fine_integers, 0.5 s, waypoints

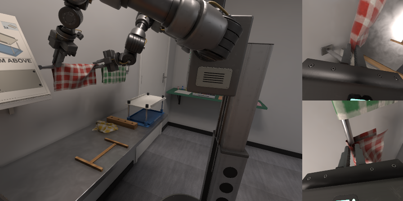R 638 -16 426, 95 1 -30, -30 6 -95, 14. L 692 196 437, 52 -11 -85, -83 18 -53, 11. Base. Camera 151 753 487, 19 -94 -28, -97 -22 7
63779,-1553,42590,-13820,14549,-9978,1434,69180,19621,43725,-17134,21165,-6145,1067,0,0,0

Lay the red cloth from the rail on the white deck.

63356,-1464,42752,-13816,14548,-9982,709,68886,19646,44089,-17124,21183,-6077,243,8,0,-2
